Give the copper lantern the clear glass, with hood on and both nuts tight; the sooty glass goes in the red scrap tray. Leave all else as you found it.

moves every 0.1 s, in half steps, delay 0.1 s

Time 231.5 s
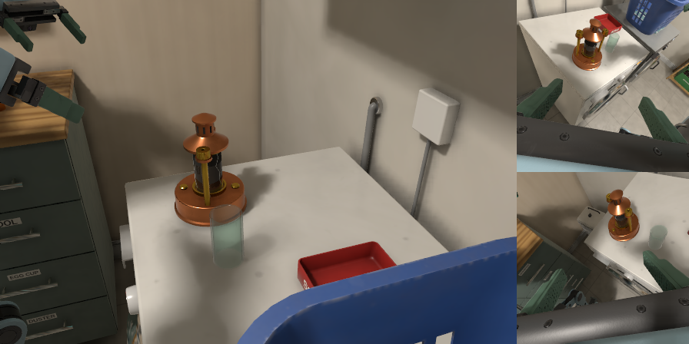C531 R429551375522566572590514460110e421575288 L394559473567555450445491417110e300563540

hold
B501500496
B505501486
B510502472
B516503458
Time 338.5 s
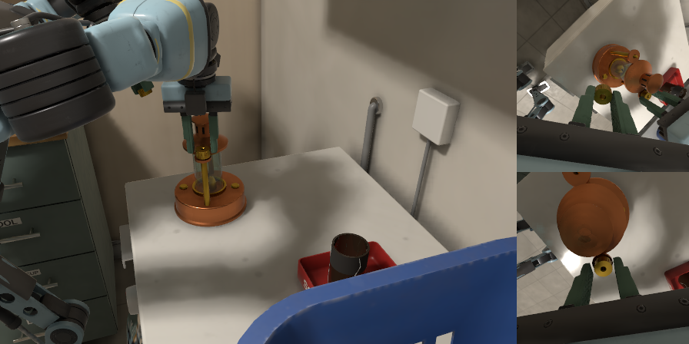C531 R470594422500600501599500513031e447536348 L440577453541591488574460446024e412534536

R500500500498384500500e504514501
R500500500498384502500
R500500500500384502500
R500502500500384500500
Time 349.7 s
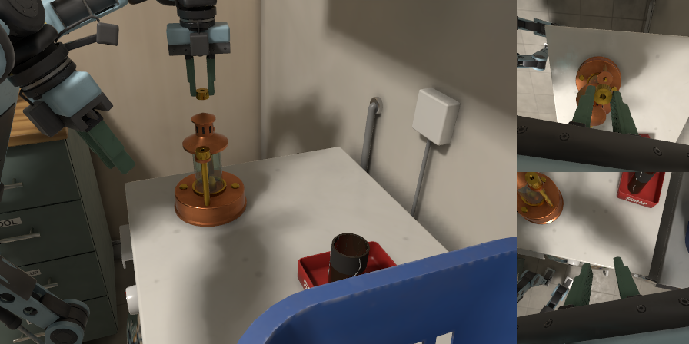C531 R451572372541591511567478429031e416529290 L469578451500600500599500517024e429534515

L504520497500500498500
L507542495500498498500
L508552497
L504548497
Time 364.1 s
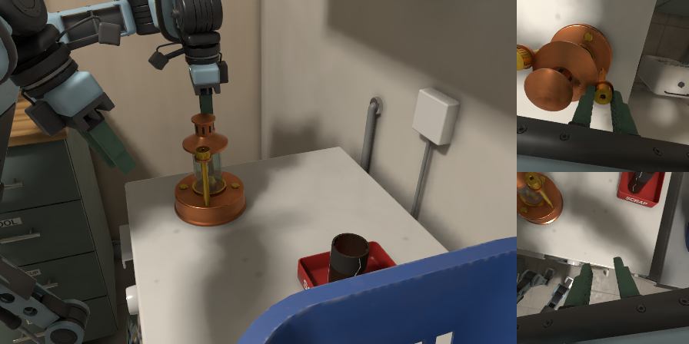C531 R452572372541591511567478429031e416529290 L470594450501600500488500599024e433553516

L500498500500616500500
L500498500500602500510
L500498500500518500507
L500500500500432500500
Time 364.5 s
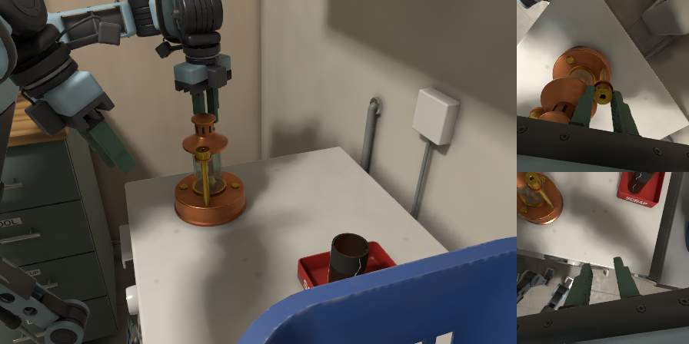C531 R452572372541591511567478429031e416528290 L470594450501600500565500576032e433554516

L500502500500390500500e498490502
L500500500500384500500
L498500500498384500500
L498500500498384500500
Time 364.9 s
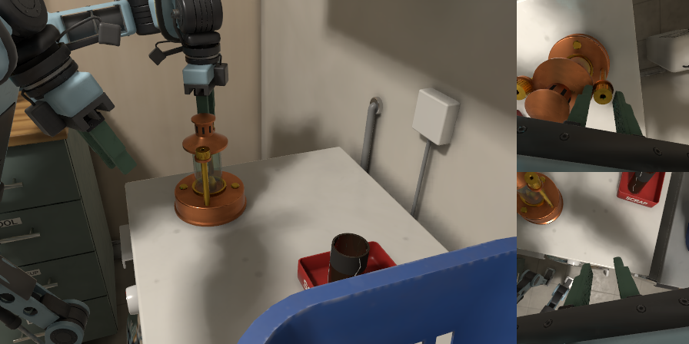C531 R452572372541591511567478429031e416529290 L470594450501600500504500600031e433553516

L500500500500384502500
L502500500500384502500e500488498
L500500500500384500500
L500500500500384500500
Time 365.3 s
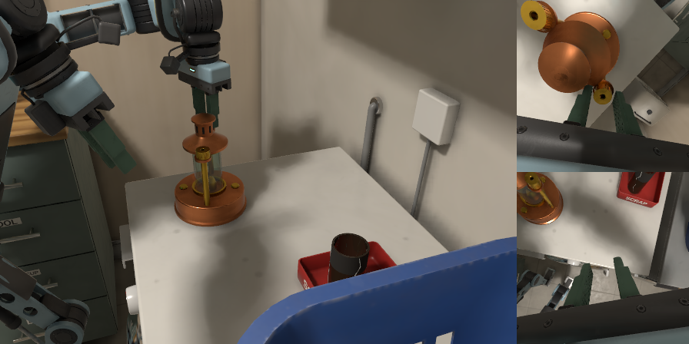C531 R452572372541591511567478429031e416529290 L470594450501600500425501567031e433552516

L500500500498382500500
L500500500498384500500e498486500
L500500500500384502500
L500498500500384502500
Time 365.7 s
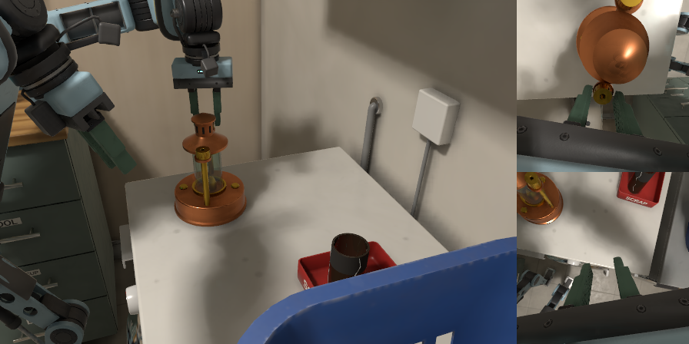C531 R452572372541591511567478429031e416529290 L470594450501600499401501485031e432550517

L500500500500384500500
L500500500500384500500
L500500500500384500500
L500500500500384500500e498488500
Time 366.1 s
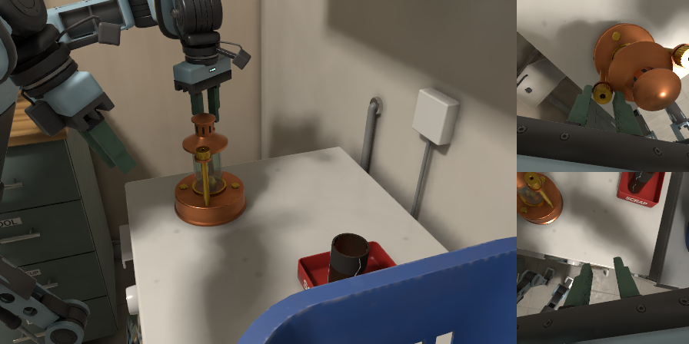C531 R452572372541591511567478429031e416529290 L470594450501600500449500414031e432548517

L500500500500384502500
L500500500498384502500
L500500500500384500500e496488503
L500500500500384500500
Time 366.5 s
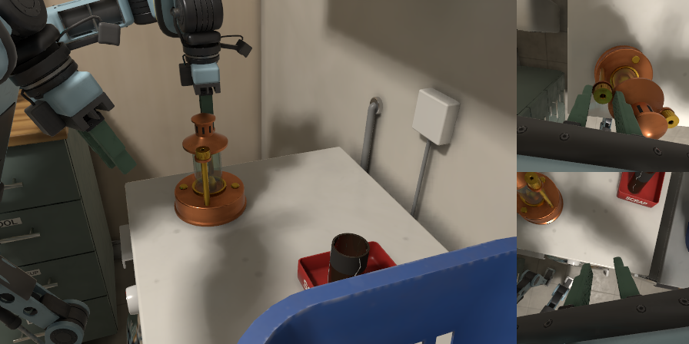C531 R452572372541591511567478429031e416529290 L470594450501600499534499406031e432546517

L500500498500384500500
L500500500500384502500e496484501
L500500500500384502500
L500498500500400500482
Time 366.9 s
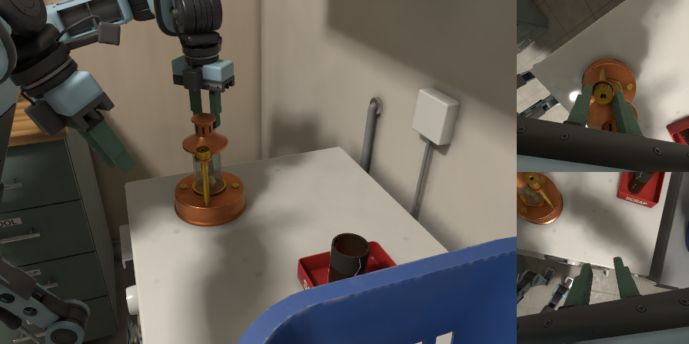C531 R452572372541591511567478429031e416529290 L470594450501600500594499466031e431543517

L498502500500480500500
L500500500500568500500
L500500500500610500500
L500500500500616500500e500506502
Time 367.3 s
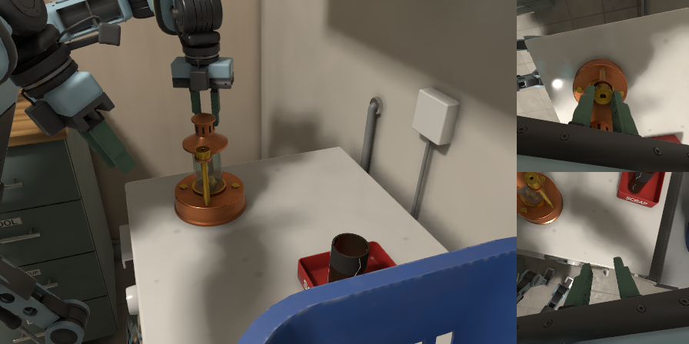C531 R452572372541591511567478429031e416529290 L470594450501600500598499482024e431543517

L500500500500616500500
L500500500500616500500
L500500500500616498500
L500500500500616498500
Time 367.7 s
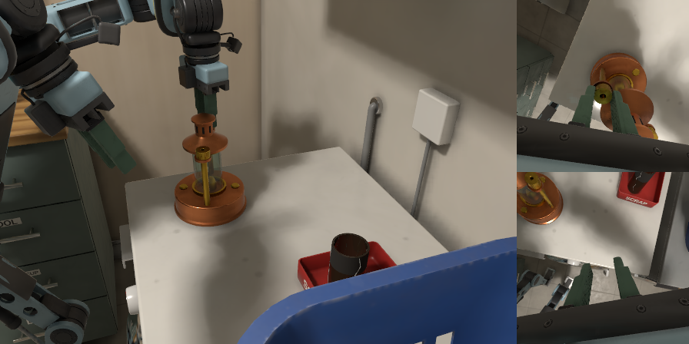C531 R452572372541591511567478429031e416529290 L470594450501600500548499412024e432545517

L500500500500618498500
L500500500500616498500e500508502
L500500500500616498500
L500500500500618500500
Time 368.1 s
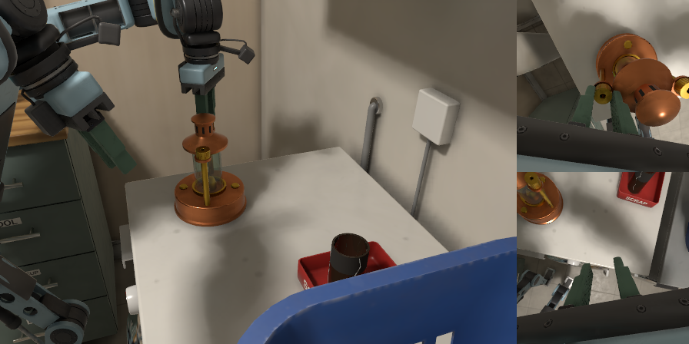C531 R452572372541591511567478429031e416529290 L470594450501600500464500407024e432548517

L500500500500618500500
L500500500500616498500e500502500
L500500500500616498500
L500500500500616498500
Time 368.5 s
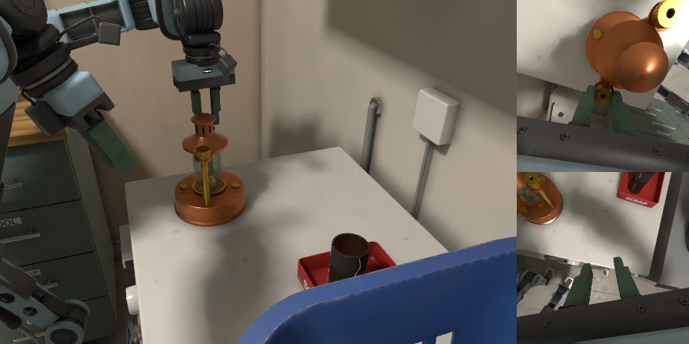C531 R452572372541591511567478429031e416529290 L470594450501600500405501469024e432550517

L500500500500616498500
L500498500500616498500
L500498500500616498500
L500498500500618498500
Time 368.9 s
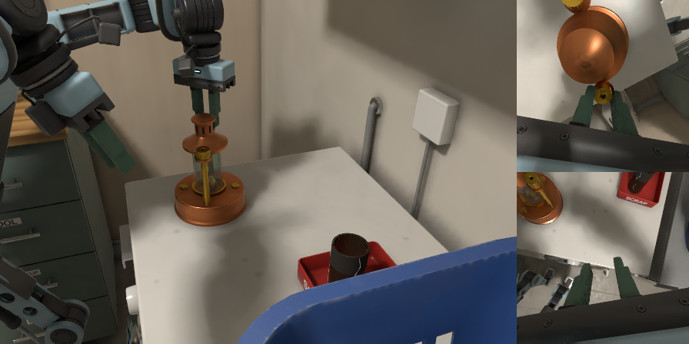C531 R452572372541591511567478429031e416528290 L470594450500600500415500553024e433552516

L500498500500618498500e500498500
L500498500500616498500
L500498500498616498500
L498498500498616498500
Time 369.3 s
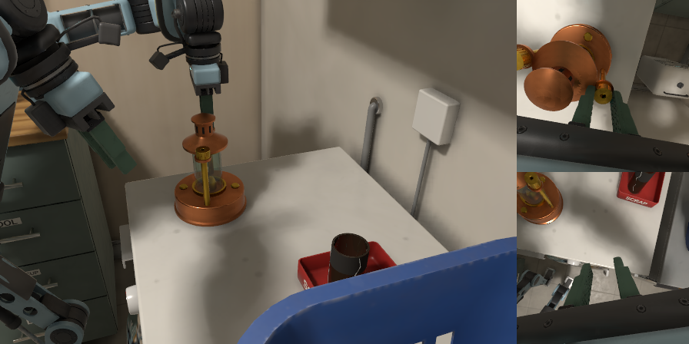C531 R452572372541591511567478429031e416529290 L470594450500600500487500599024e433553516

L498498500498616498500
L498498500500608500500
L500498500500568500500
L500498500500524500500
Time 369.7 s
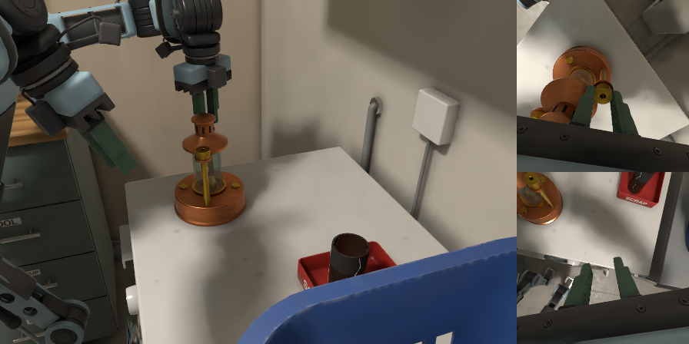C531 R452572372541591511567478429031e416529290 L470594450501600500567499575024e433555516

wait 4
L498498500
L498496500
hold
hold
L498496500500452500510e498490502
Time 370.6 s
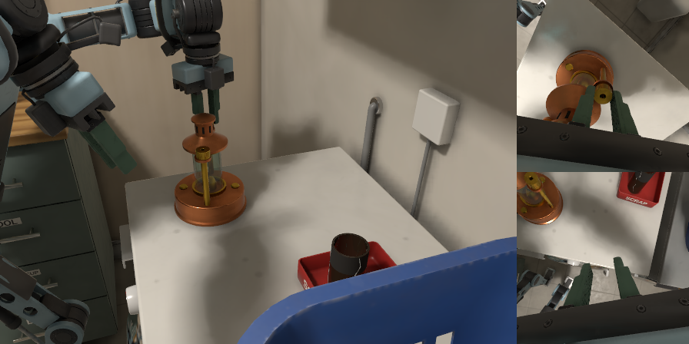C531 R452572372541591511567478429031e416529290 L470594450501600500574499567024e433555516

L498496500500402500507
L498498500500384500500
L500502500498384502500
L502502500498384502500e498488500
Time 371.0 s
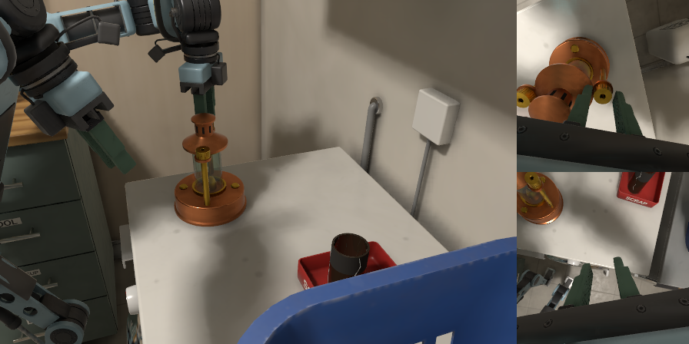C531 R451572372541591511567478429031e416529290 L470594450501600500515500599031e433554516

L500500500500382502500
L500498500500382500500
L500502500500384500500
L500500500500384500500
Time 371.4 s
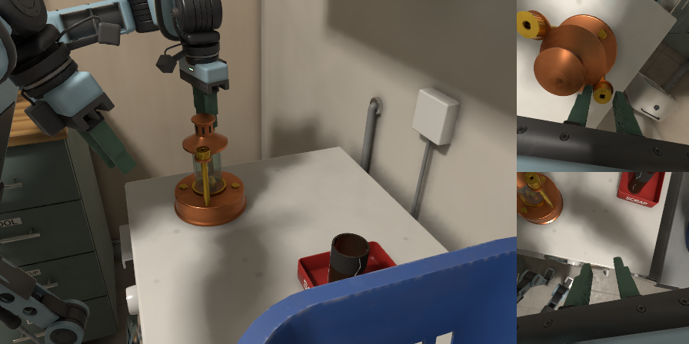C531 R452572372541591511567478429031e416528290 L470594450501600500433501574031e433552517

L500500500500384500500
L500500500498384500500e498486500
L500500500498384500500
L500500500500384502500
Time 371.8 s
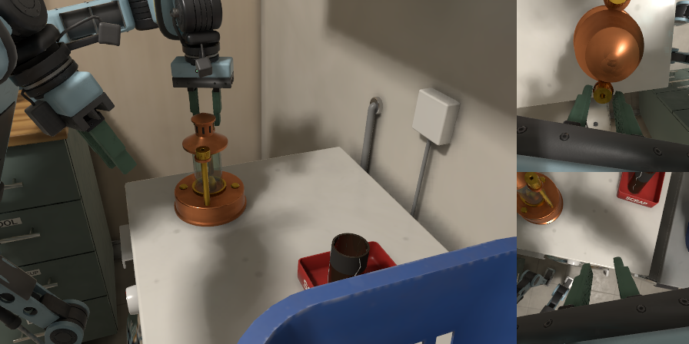C531 R452572372541591511567478429031e416528290 L470594450501600500400501496031e432550517

L500500500500384502500
L500500500500384500500
L500500500500384500500
L500500500500382500500e496486503
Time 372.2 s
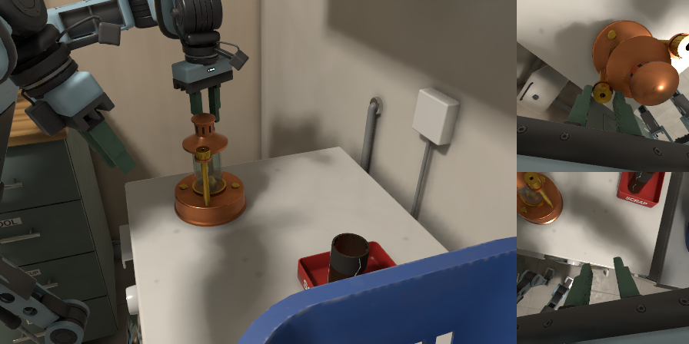C531 R452572372541591511567478429031e416528290 L470594450501600500439500420031e432549517

L500500500500382500500
L500500500500384502500
L500498500500386502500
L500500500500384500500e496488503
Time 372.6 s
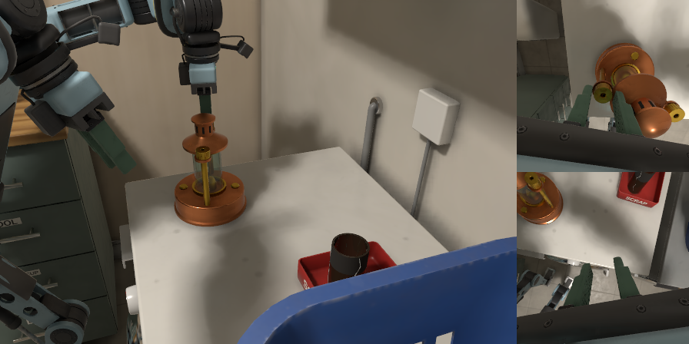C531 R452572372541591511567478429031e416529290 L470594450501600500523500403031e432546517

L500500500500382500500
L500500500500382500500
L500498500500384500500e496484501
L500500500498384502500
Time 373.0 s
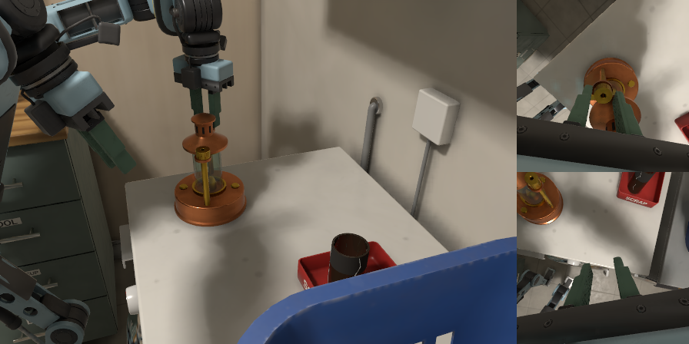C531 R452572372541591511567478429031e416529290 L470594450501600500590499456031e431544517

L500500500498400500482
L500502500500480500500
L500498500500568500500
L498498500500608500500e500506502
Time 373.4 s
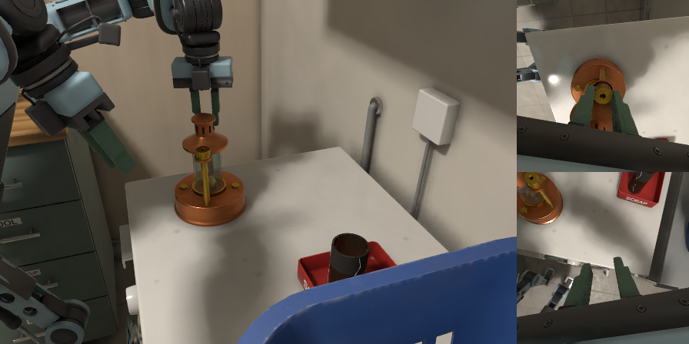C531 R452572372541591511567478429031e416529290 L470594450501600500600499492024e431542517

L498498500500616500500
L498498500502618500500
L498498500502618498500
L498498500500616498500
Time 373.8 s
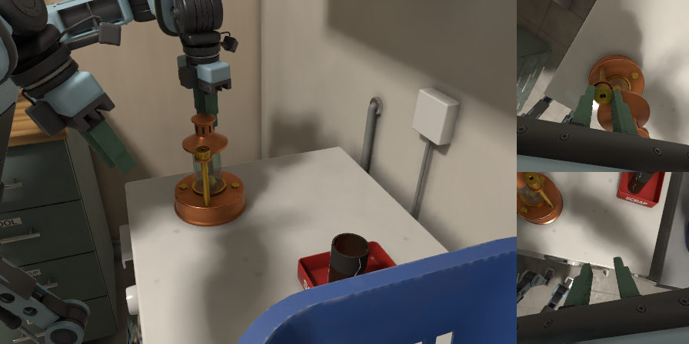C531 R452572372541591511567478429031e416529290 L470594450501600500558499418024e431545517

L498498500500616500500
L498498500500616500500e502508500
L498498500500616500500
L498498500500616500500
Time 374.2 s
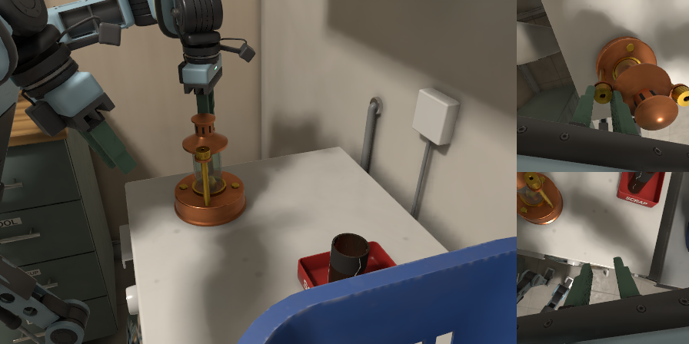C531 R452572372541591511567478429031e416529290 L470594450501600500474500403024e432547517

L498498500500616498500e500502500
L498498500500616498500
L498498500500616500500
L498498500502618500500
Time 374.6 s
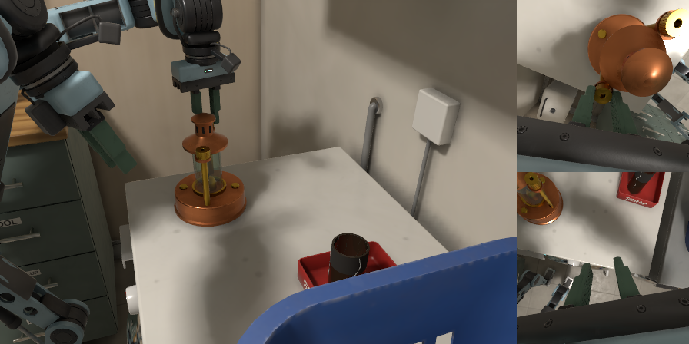C531 R452572372541591511567478429031e416528290 L470594450501600499409501458024e432549517

L498498500500616498500
L498498500500616498500
L498498500500618498500e502502498
L498498500500620500500
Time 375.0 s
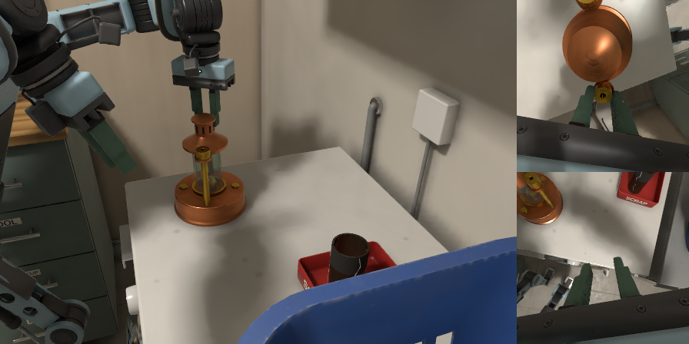C531 R452572372541591511567478429031e416529290 L470594450501600499410501543024e433552517

L498498500500610500500
L498498500500568500500
hold
L498498500502506500500
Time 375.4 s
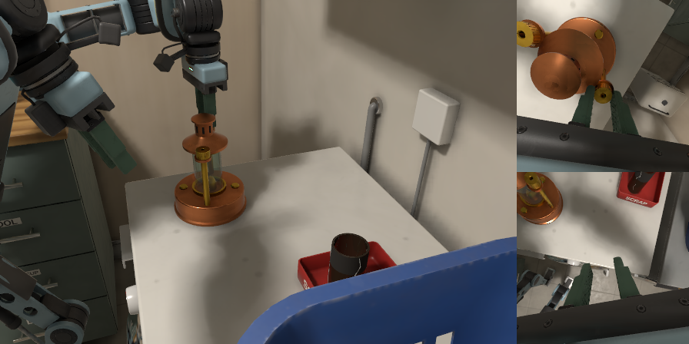C531 R452572372541591511567478429031e416529290 L470594450501600499452501588024e433553517

hold
L498498500500510500500
L498498500500552500500
L500498500500596500500
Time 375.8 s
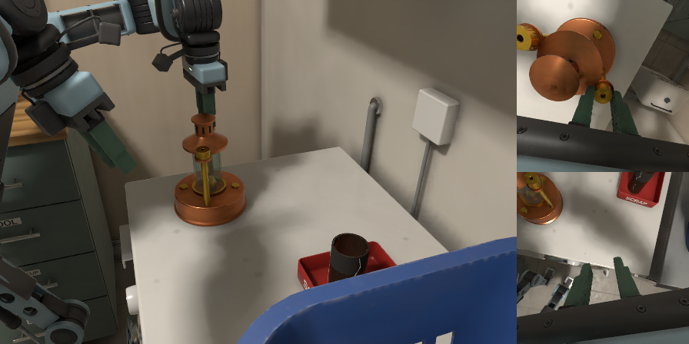C531 R452572372541591511567478429031e416529290 L470594450501600499459501591024e433553517

L500500500502614500500e500500500
L500500500502616498500
L500500500500618500500
L500500500500612500500
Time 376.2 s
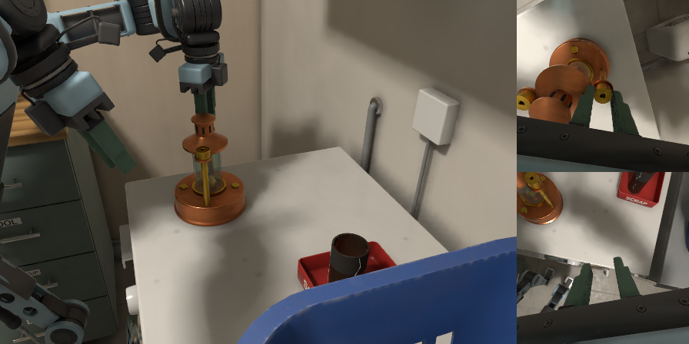C531 R452572372541591511567478429031e416529290 L470594450501600500539499592025e433553516

L500500500500572500500
L500500500500526500500
hold
hold
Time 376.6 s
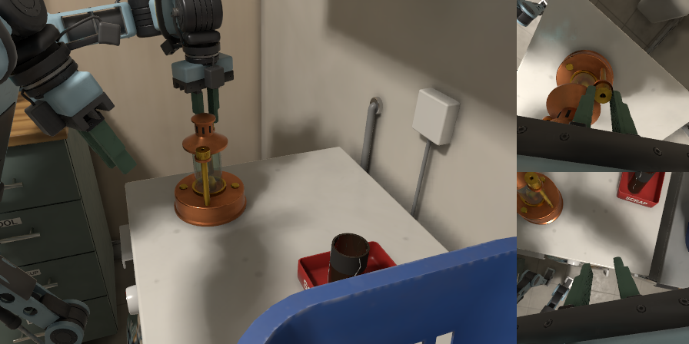C531 R452572372541591511567478429031e416529290 L470594450501600500574500568022e433555516

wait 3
L500502500
hold
hold
L500502500500502500510
L500502500500502500509
hold
hold
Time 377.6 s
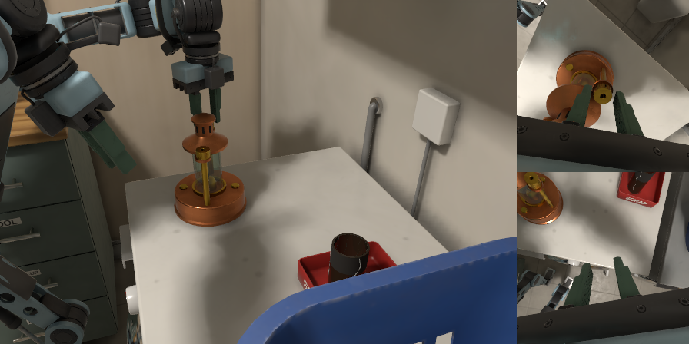C531 R452572372541591511567478429031e416529290 L470594450501600500574500567032e433555516

L500488500
L500468500
L497446505500496498500
L492430512499486494500e488452510
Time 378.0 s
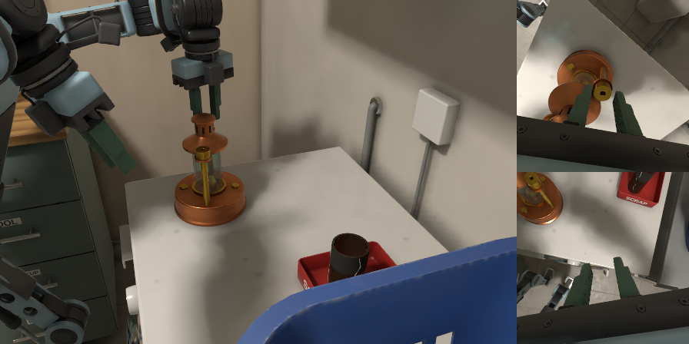C531 R452572372541591511567478429031e416529290 L470591450501600500574500567031e433553516

L480436528498470486500e470442536
L464456547496450478500e452454563
L454478561494436475500e442480575
L452480565489432471500e435492578
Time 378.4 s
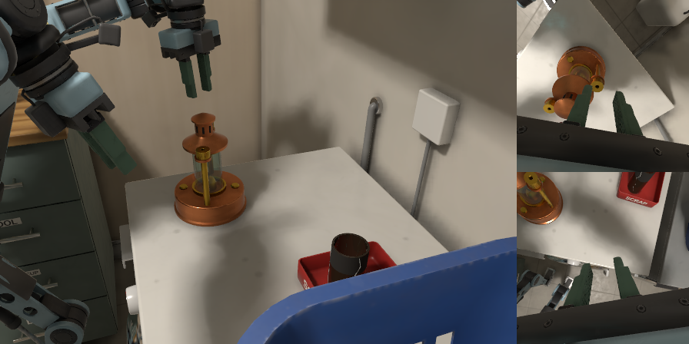C531 R452572372541591511567478429031e416529290 L465578456511599500557494582031e427543523

L452482565483432473500e428498576
L452482563479432473500e423500570
L459484556482442477500
L469486544484456480500
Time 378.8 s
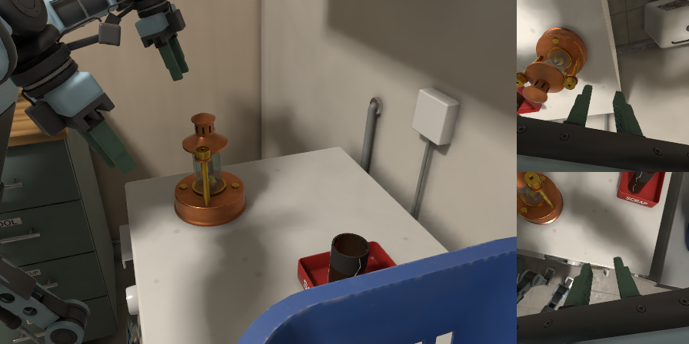C531 R452572372541591511567478429031e416529290 L455574470533594499508498600031e411543540

L480492526488472488500
L492498510
hold
hold
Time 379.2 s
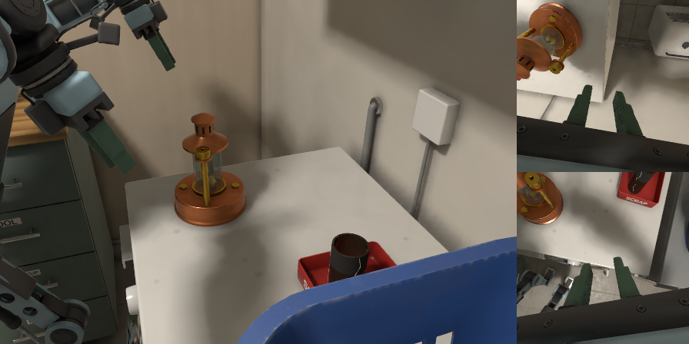C531 R451572372541591511567478429031e416529290 L449573476543590500485507599031e402544547

hold
hold
hold
L500500500500498500500
hold
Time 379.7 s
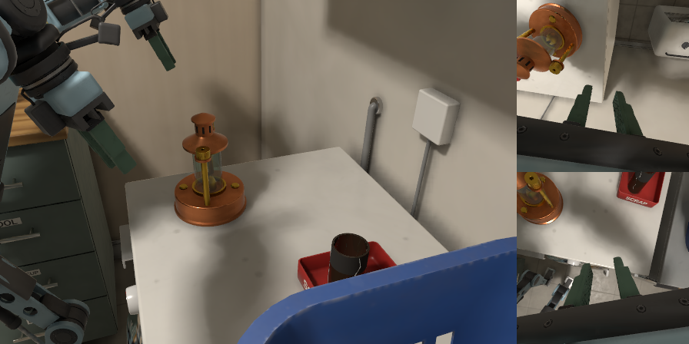C531 R452572372541591511567478429031e416529290 L450573476542591500485507599031e402544546

hold
hold
hold
hold
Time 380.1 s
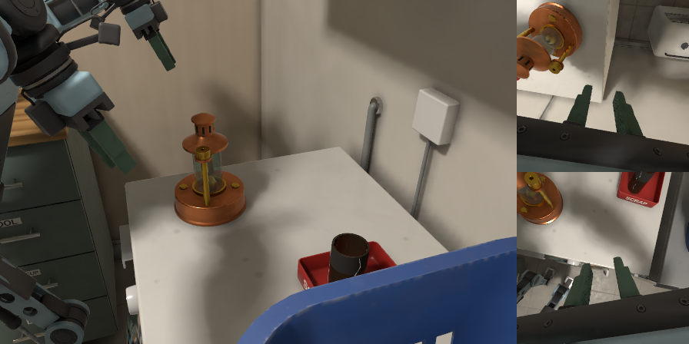C531 R452572372541591511567478429031e416529290 L450573476542591500485507599031e402544546

hold
hold
hold
hold
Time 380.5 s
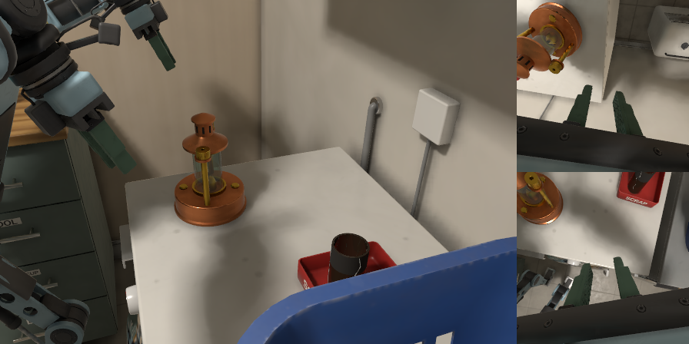C531 R452572372541591511567478429031e416529290 L450573476542591500485507599031e402544546

done
